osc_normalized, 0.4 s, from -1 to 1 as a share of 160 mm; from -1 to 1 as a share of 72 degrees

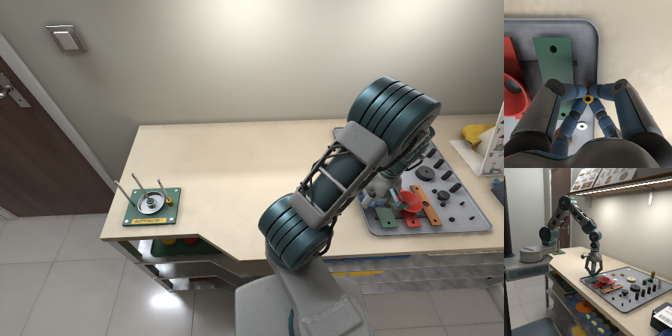R 411 -247 34, 0 0 -100, 71 71 0, 13, tips 0 -16 156, 16 0 156, 0 16 156, -16 0 156. Base. Head -3 52. Camera 16 159 731, 62 -3 -78, -5 -100 0

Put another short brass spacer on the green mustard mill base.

[0.006, 0.096, 0.298, 0.000, 0.000, 0.000, 1.00, 0.000, 0.000, 0.000, -0.008, 0.000, 0.001, 0.000, 0.000, 0.000, 0.000, 0.000, 0.000, 0.000, 0.000, 0.000, 0.000, 0.000]
